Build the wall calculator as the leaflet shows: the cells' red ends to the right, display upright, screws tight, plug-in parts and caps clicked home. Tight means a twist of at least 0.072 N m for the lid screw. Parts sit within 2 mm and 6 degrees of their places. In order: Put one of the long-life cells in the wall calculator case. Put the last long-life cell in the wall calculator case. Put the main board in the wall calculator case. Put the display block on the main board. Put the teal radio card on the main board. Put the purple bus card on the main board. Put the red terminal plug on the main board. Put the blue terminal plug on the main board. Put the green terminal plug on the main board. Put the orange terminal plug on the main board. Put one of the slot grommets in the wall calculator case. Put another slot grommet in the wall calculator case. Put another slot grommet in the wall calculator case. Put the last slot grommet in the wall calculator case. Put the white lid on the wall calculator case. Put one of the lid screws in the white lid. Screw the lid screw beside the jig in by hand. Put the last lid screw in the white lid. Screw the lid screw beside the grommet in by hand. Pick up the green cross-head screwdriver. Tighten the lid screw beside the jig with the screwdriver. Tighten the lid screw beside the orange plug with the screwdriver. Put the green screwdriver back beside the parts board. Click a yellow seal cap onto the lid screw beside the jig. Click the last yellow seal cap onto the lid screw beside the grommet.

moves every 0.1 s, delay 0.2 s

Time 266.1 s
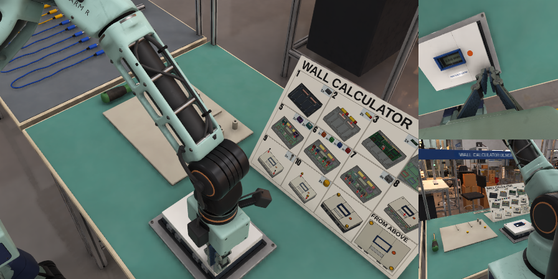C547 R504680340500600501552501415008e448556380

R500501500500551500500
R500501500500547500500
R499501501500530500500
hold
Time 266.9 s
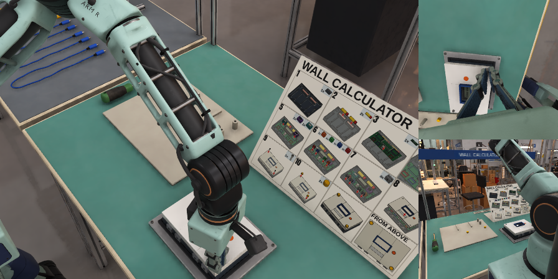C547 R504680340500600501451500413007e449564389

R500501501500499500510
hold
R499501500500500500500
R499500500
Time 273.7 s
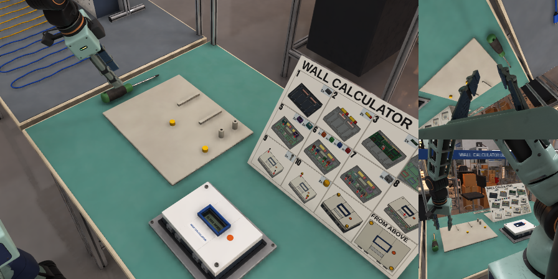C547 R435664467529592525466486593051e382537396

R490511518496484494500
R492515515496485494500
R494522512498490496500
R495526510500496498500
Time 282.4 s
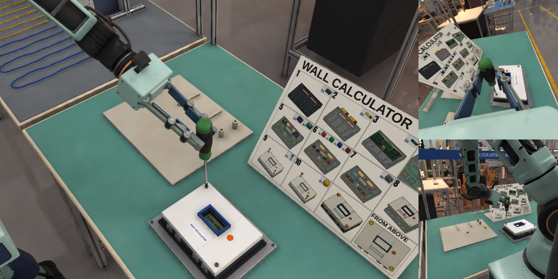C547 R496642389574546451445499417032e396540400

R501502501501512501500
R501502501501512500500
R501502501501512500500
R501502502500512500500
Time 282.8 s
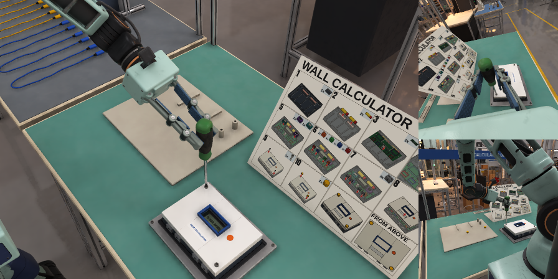C547 R496643389565547440433499426032e399543403

R501502501500514500500
R501502501501516500500
R501502501501516500500
R501502501501516499500
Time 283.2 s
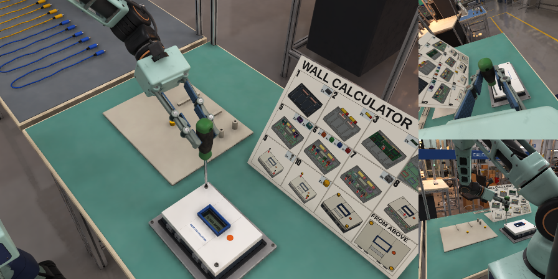C547 R497643390552546428420498441032e405548407

R501502501501516499500
R502502501500516500500
R502502500500517500500
R501502500500517499500
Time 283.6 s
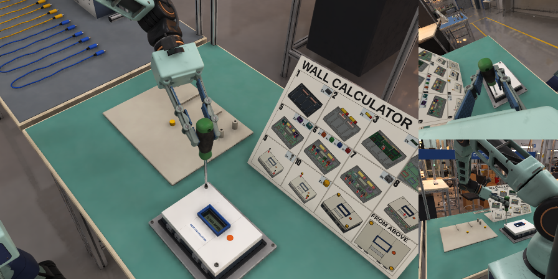C547 R497643390534547418408498461032e413556410

R501502500500517499500
R501502500500516500500
R501502500501510500500
hold
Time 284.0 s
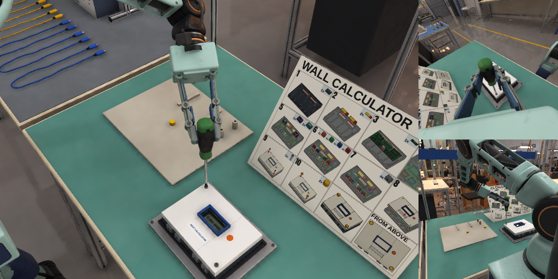C547 R498643390513546412401498484032e423565412

R499502500500498499500
R499502500500496500500
R500498499501497500500
R500494499
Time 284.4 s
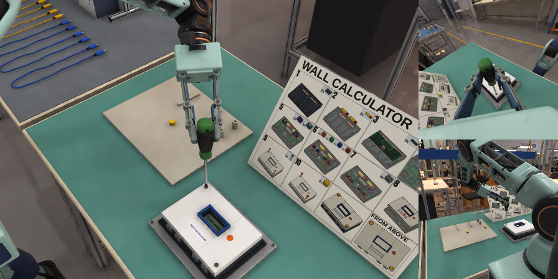C547 R498643390511546412401499487032e426567412

R501490499
R501491498
R501495498499499500500
hold
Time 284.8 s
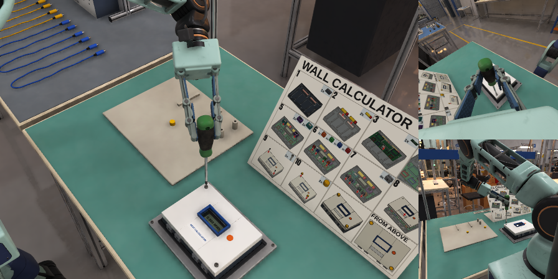C547 R498640390512547413401499486032e424564411

hold
hold
hold
R500496497
R501493491500499500500
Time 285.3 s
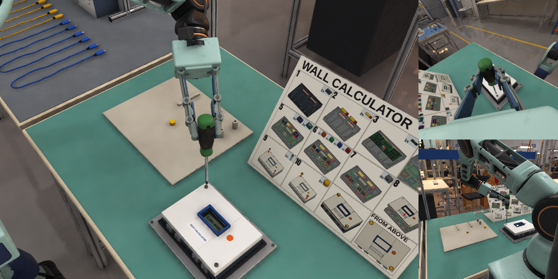C547 R498639390513546412401499485032e424564411

R502492478501497500500e491483492
R503493466501495500500
R504495458500494500500
R505497454500494500500
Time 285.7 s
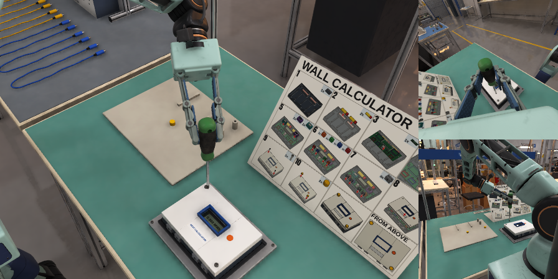C547 R499637383516547413402499482032e422560409

R505499452500494500500
R505499452500493500500
R504500454500493500500
R504501456500494500500
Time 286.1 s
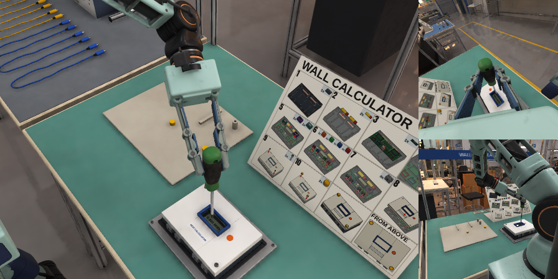C547 R501636363524547415404499472032e419550402

R504503461499495500500
R503504469499496500500
R501506484500497500500
R500507495
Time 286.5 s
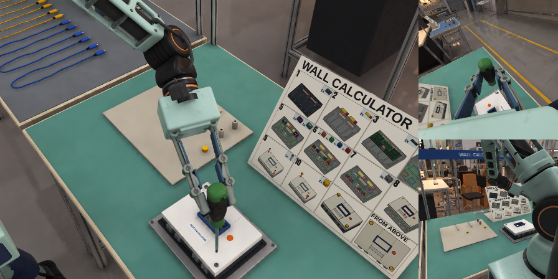C547 R503637345531547417407499464032e418544396

R499505500
hold
hold
hold
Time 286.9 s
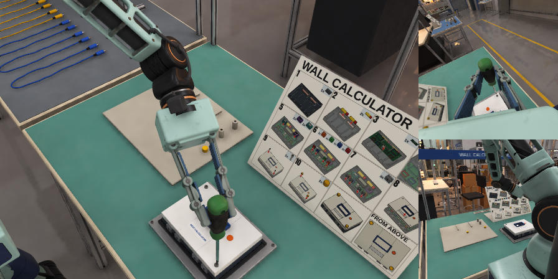C547 R503639342533547418407499462032e418544395

hold
R500503501
R499506501501500499500
R499507501
R499506500
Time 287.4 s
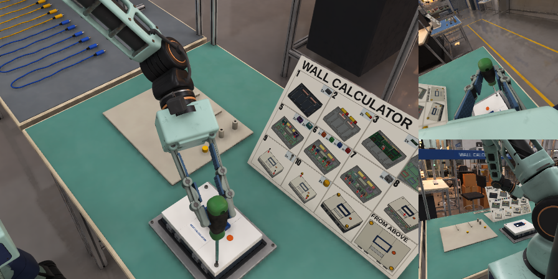C547 R503640342533547418407499462032e419544396

R499505500
R500504500500501500500
R501503500500505500500
R502502501500510500500
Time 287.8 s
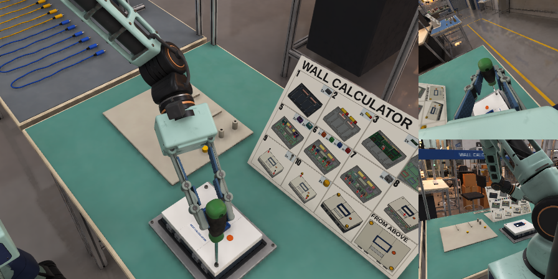C547 R503642343533547418407500462032e419545397

R502502501500512500500
R502502500500512500500
R501502500500512499500
R501502500500512499500
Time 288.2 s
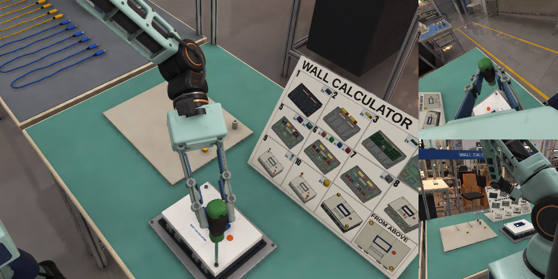C547 R503643343520547414403499477032e424549398

R502502500500514499500
R502502500500517500500
R502502500500519500500
R502502499500520499500
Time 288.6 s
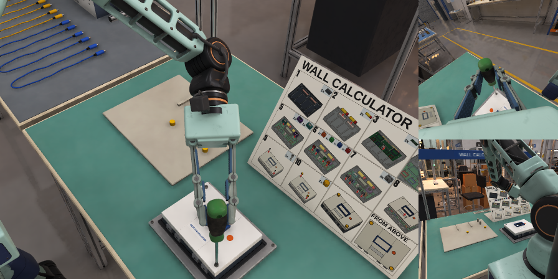C547 R504643343502547412400499497032e432555398

R501502499500520499500
R502502499500520499500
R502502499499519499500
R501502499499519499500
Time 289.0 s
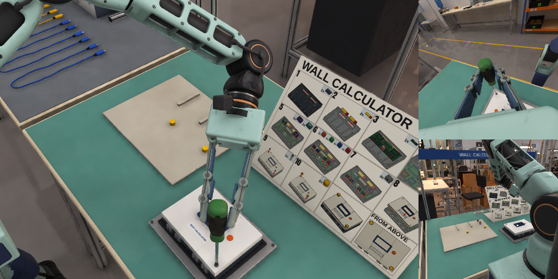C547 R505643343477548415403499526032e444564395

R501502499499512499500
R500502499
R499502500499499499500
R499501499500496500500
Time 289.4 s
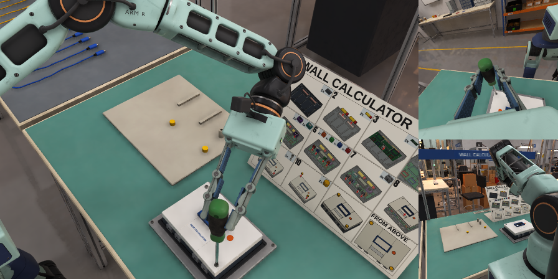C547 R506643343460547421410499545032e453573390

R500498499
R500494498
R500490498
R499491498
